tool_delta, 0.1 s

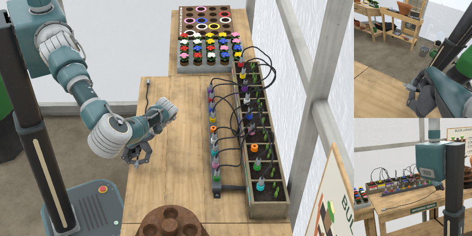R -175 1135 1018, 1 93 -37, -100 1 1, 3, tips 18 35 106, 18 60 106, 6 45 62, -10 43 55, -22 42 51. Base. Camera 1192, -2 67 74, 100 3 0

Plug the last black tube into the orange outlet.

R498492494502499505497t501508496i501493497m500500500r500500499l500500500 B500500500
